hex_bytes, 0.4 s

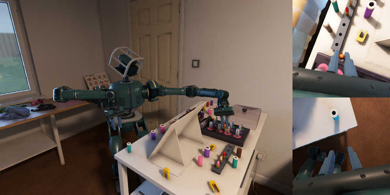R -197 472 913, 14 98 -16, -74 0 -67, 33. L 476 486 900, -7 84 -54, -81 27 52, 14. Base. Camera 603, -1 30 96, 100 3 0

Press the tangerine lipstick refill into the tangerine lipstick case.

800800800800800800B2777393C6096BC8B4D7AF0D800800800
